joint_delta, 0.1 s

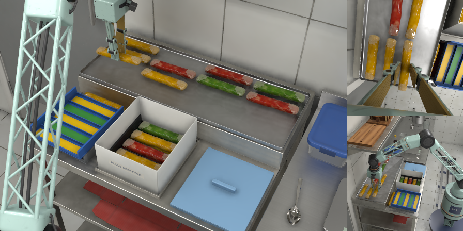R joints 70 39 80 0 61 -73, 324 -821 155, 0 1 -100, -5 100 1, 34. Torso joints 15. Base. Camera -560 349 1209, 35 -63 -69, -88 -48 0

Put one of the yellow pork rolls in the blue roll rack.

R499495506500499501499 B500500500
